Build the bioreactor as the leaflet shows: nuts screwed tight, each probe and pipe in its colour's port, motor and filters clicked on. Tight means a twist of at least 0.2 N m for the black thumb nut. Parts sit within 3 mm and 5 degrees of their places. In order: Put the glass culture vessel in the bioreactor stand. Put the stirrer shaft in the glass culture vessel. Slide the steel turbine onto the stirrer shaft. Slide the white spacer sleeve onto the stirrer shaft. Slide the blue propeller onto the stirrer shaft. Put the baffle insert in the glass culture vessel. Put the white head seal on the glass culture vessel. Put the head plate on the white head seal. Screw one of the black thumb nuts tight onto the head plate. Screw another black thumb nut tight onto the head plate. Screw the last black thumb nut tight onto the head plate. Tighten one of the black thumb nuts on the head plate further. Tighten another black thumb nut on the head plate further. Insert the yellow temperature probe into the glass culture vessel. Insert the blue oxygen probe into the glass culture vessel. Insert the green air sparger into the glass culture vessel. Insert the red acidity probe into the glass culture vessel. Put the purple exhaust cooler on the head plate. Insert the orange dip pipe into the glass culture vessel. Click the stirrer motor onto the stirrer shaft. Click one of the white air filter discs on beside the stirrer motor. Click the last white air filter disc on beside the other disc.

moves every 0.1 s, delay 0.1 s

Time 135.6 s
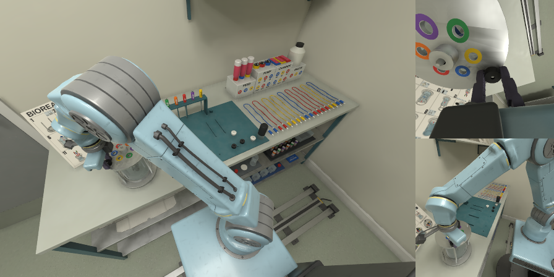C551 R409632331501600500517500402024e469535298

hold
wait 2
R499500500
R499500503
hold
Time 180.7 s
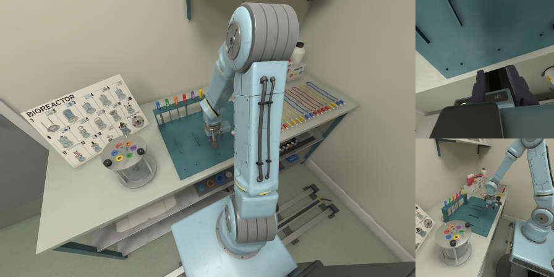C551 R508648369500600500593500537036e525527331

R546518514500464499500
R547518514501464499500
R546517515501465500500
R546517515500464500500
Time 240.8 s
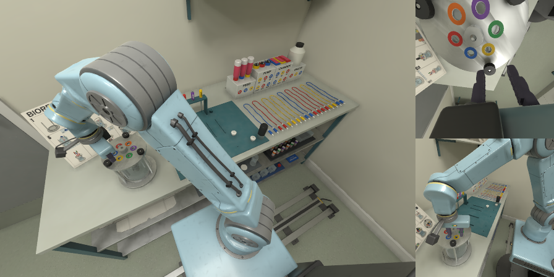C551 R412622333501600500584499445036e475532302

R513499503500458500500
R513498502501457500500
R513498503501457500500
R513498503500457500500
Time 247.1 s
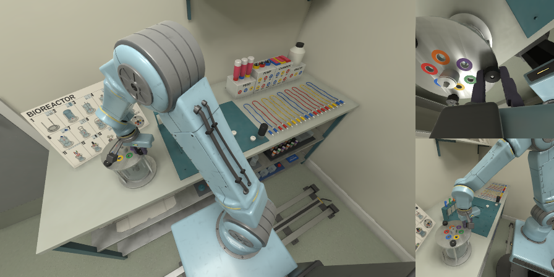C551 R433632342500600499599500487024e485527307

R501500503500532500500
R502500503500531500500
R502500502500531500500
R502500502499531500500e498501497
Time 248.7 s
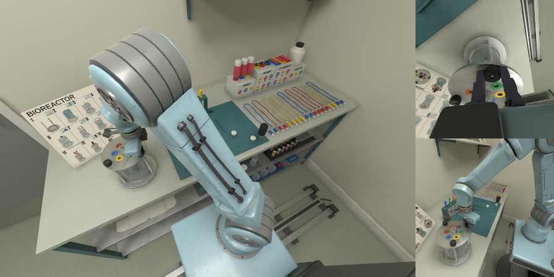C551 R436631344500600500516500401025e481528300

R502500499500515500500
hold
R500500500500502500500
hold
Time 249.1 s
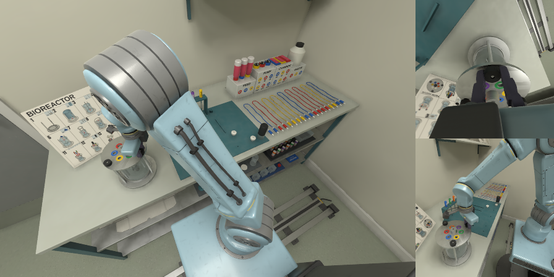C551 R437631344500600500499500400024e480528299

R500500500500502500500
R501500499500510500500
R502500499500519500500
R502500499500523500500
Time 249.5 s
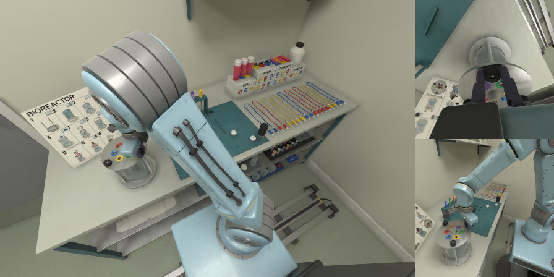C551 R437631344500600500489500401024e480528298

R502500499500522500500
R502500499499515500500
hold
hold
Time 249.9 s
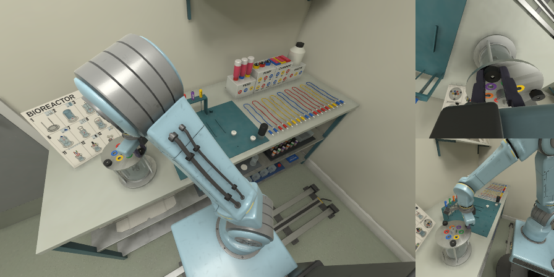C551 R438631344500600499466499406024e479528296

R500500500500502500511
hold
hold
hold
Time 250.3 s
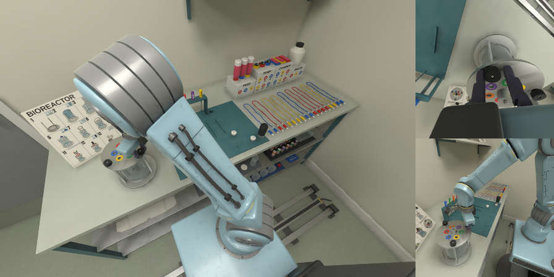C551 R438631344500600499464500407035e479528296

hold
R501500502
R502500504
hold
hold
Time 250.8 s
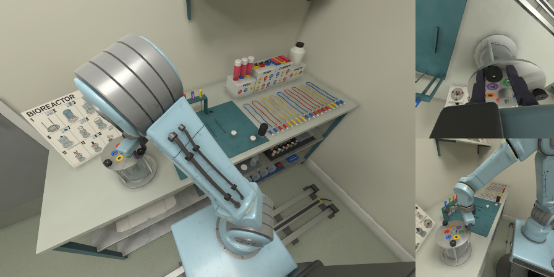C551 R438631345500600499464499407035e479529297

hold
R501487502
R503475506500499500492
R510476519500493500500
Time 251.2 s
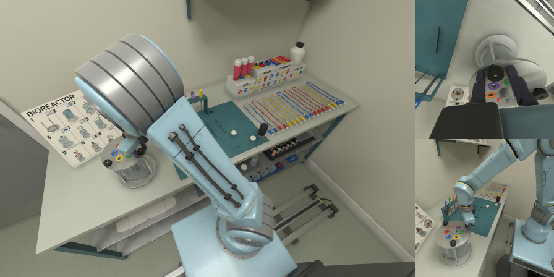C551 R438630345500600499464499407035e480528296

R517487533500487500500
R522495543500485500500
R524498547500484500500
R524500548500483500500
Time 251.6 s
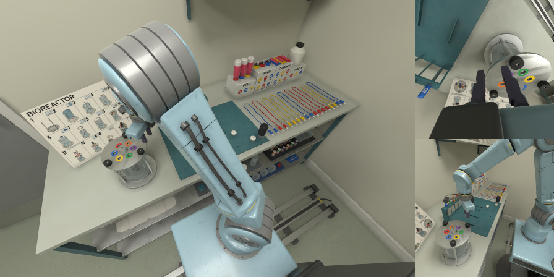C551 R445622358500600499479499402027e484527302

R525500549501482500500
R525500548501483500500
R525500549500483500500
R525500549500483499500
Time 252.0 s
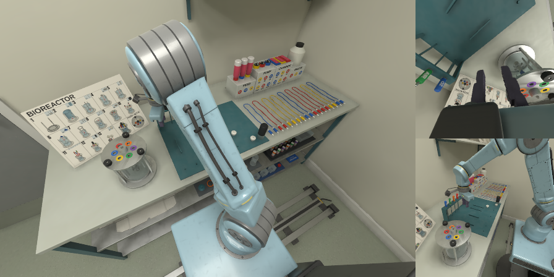C551 R455622379500600500505500400027e486530316

R524499548501483499500
R524499547501483500500
R525500548500483500500
R524500547500483500500
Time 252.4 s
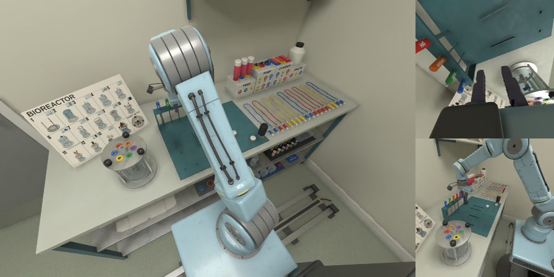C551 R466622401501600500531500405027e490536331

R524500548500483500500
R525500548500482500500
R525501548501483500500
R525500548501483500500
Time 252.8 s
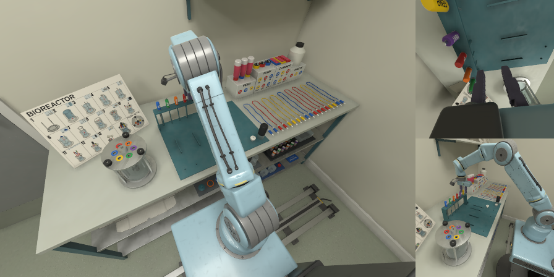C551 R476622421500600499554499416027e495546346

R522501545500484500500
R517503533500488500500
R510505519501493500500
R504503508
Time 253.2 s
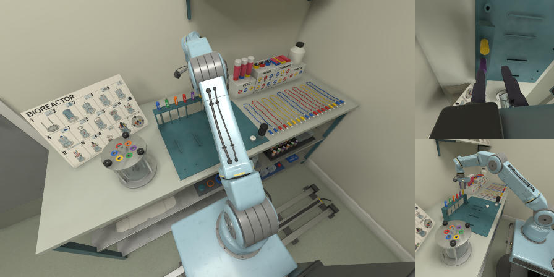C551 R485623440500600499572499430027e501560361

hold
R499501500500500500500
R499500500
hold
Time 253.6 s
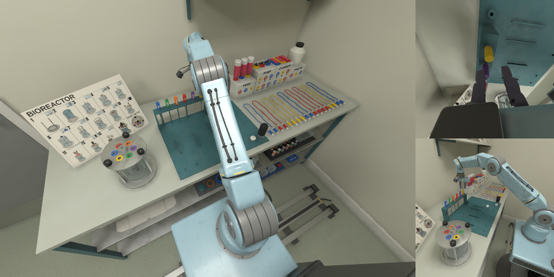C551 R486624442500600500573500432027e502562363

hold
hold
R504509505
R507518509500500501500
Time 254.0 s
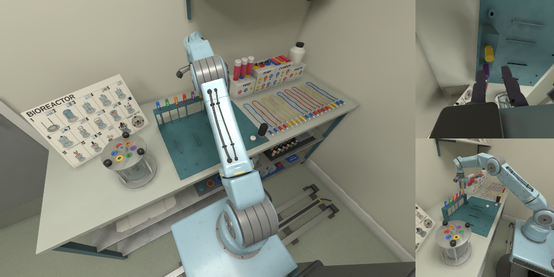C551 R486624443500600500574500432027e502562363

R506524508
R502523503
R501517499
R503511497
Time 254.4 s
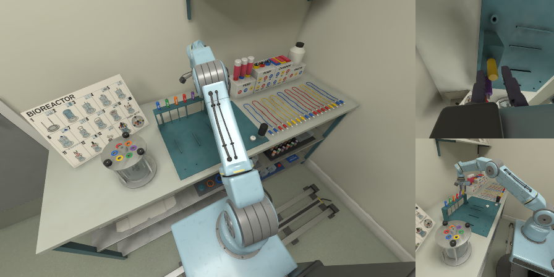C551 R488634445500600500574500432027e503567366

R503505497
hold
hold
R500499500500500500472
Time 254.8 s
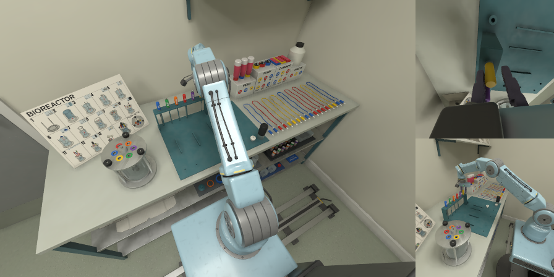C551 R489636444499600500573500432027e503566366

hold
hold
hold
hold
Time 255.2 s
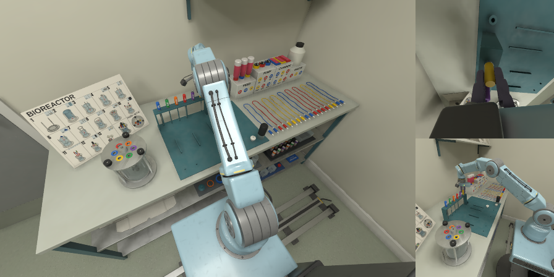C551 R489636444499600500573500432016e503566366

hold
hold
hold
R500486500
R500470500
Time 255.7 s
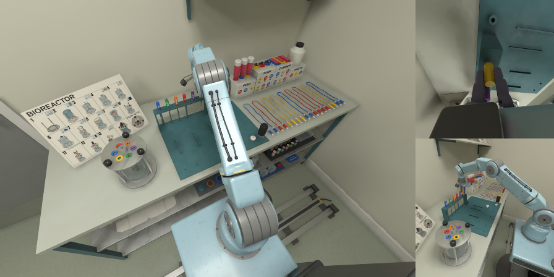C551 R489636444499600500573500432015e503566366

R500455500
R500447500
R500443499
R499445495
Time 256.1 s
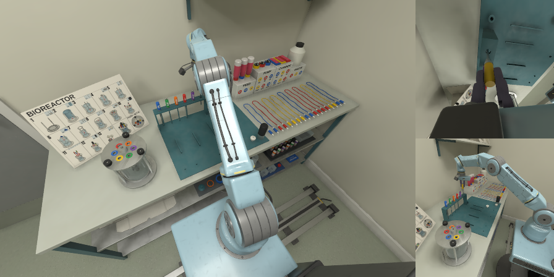C551 R489618444500600500574500432015e504563364

R494455482500499500500
R489464469500498500500
R486477459500498500500
R485491457500498499500
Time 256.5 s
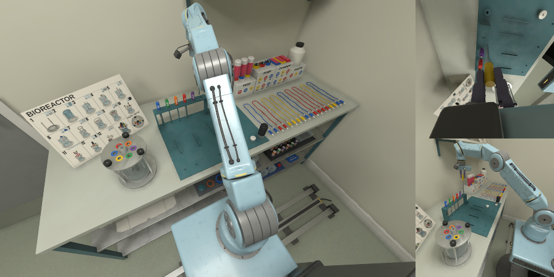C551 R487598437499600500574501433015e504553357

R483497454500498499500
R480497451500498500500
R478497449499497500500
R477496449499497500500
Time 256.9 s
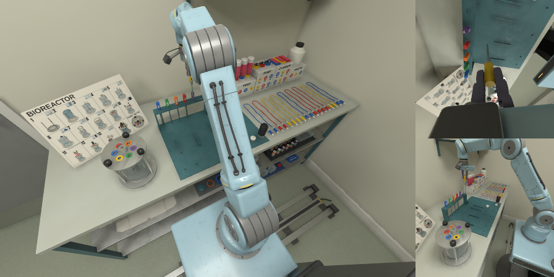C551 R479595417500600501576501435015e502536338

R475496449
R474496451500498500500
R472497452500497500500
R470497453500497500500
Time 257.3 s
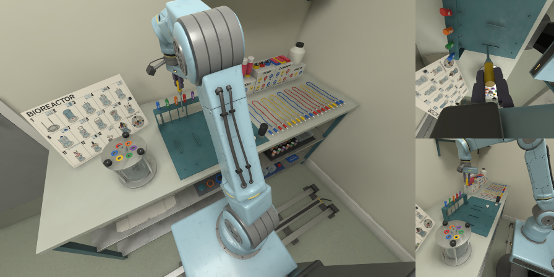C551 R469593394500600500579501438015e502526321

R469496455499497500500
R465496456499497500500
R464496457500498500500
R462496458500498500500
